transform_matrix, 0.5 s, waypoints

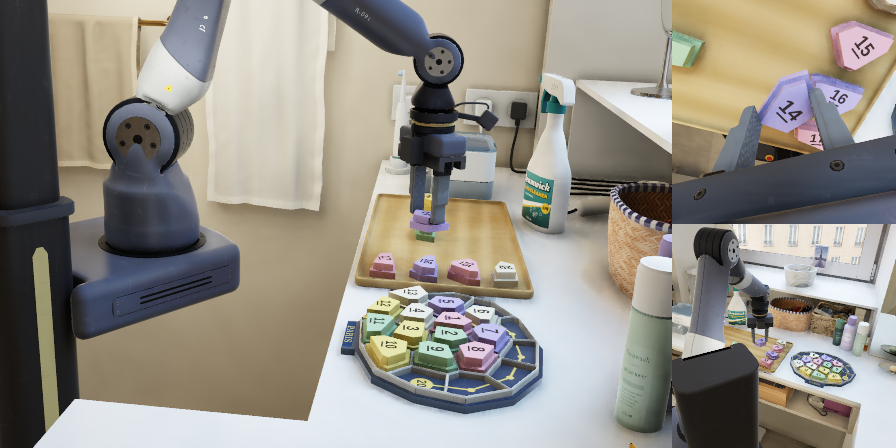R 323 -328 88, 1 0 -100, -34 -94 0, 45. Base. Camera -629 -1000 414, 71 64 -29, 68 -74 4
matrix: 0.939 -0.344 0.005 0.323 -0.344 -0.939 -0.003 -0.328 0.006 0.001 -1.000 0.088; gripper: 0.045
base: 0.000 0.000 0.000

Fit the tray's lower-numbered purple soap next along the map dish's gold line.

matrix: 0.999 0.053 0.000 0.229 0.053 -0.999 -0.003 -0.428 0.000 0.003 -1.000 0.075; gripper: 0.041
